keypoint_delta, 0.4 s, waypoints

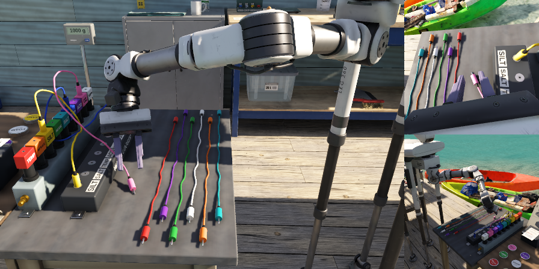R -166 417 657, 11 79 -60, -98 0 -18, 32. Base. Camera 479, 0 46 89, 100 1 0

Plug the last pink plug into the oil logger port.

R499507499499501500499500501 B500500500
